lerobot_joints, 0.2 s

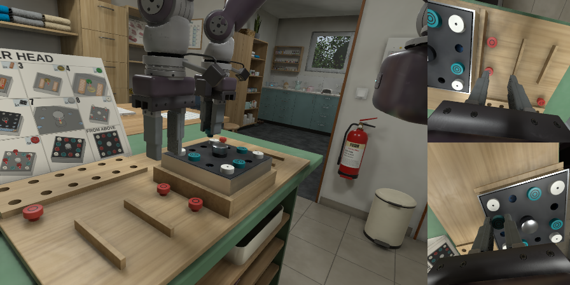R joints -32 46 26 67 0 40 -52, 467 68 127, 0 0 -100, -100 9 0, 24. L joints 11 28 38 92 3 22 -13, 422 257 123, -1 -2 -100, -1 100 -2, 37. Torso joints 850. Base. Camera 121 534 262, 56 -78 -28, -80 -60 9
{"right_j1.pos": -32.4, "right_j2.pos": 46.4, "right_j3.pos": 26.3, "right_j4.pos": 67.3, "right_j5.pos": -0.3, "right_j6.pos": 39.8, "right_j7.pos": -52.2, "right_grip.pos": 25, "left_j1.pos": 11.1, "left_j2.pos": 28.1, "left_j3.pos": 37.9, "left_j4.pos": 92.1, "left_j5.pos": 2.9, "left_j6.pos": 22.3, "left_j7.pos": -13.3, "left_grip.pos": 39, "t1.pos": 850.1, "forward.pos": 0.0, "left.pos": 0.0, "turn_left.pos": 0.0}

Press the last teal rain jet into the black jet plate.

{"right_j1.pos": -33.6, "right_j2.pos": 50.4, "right_j3.pos": 24.9, "right_j4.pos": 63.6, "right_j5.pos": 0.0, "right_j6.pos": 40.7, "right_j7.pos": -50.2, "right_grip.pos": 13, "left_j1.pos": 17.1, "left_j2.pos": 35.4, "left_j3.pos": 34.0, "left_j4.pos": 83.3, "left_j5.pos": 1.0, "left_j6.pos": 27.1, "left_j7.pos": -17.5, "left_grip.pos": 39, "t1.pos": 850.2, "forward.pos": 0.0, "left.pos": 0.0, "turn_left.pos": 0.0}
